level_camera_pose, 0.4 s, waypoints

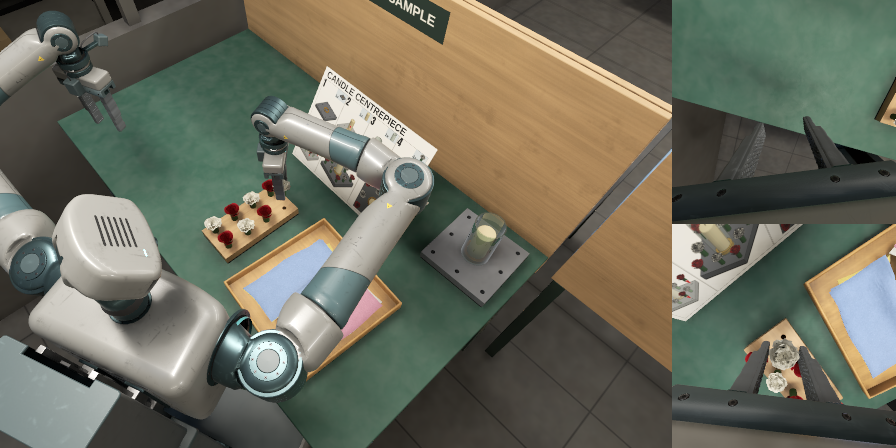R -138 950 727, 0 100 0, -5 0 -100, 46. L -595 839 860, 0 100 0, 92 0 -39, 61. Base. Camera 1078, 1 84 54, 100 -1 0
R465738432500600500495500400046 L351710465500600500592500461061 B500500500

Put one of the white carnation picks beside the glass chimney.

R474729427500600500501500400043
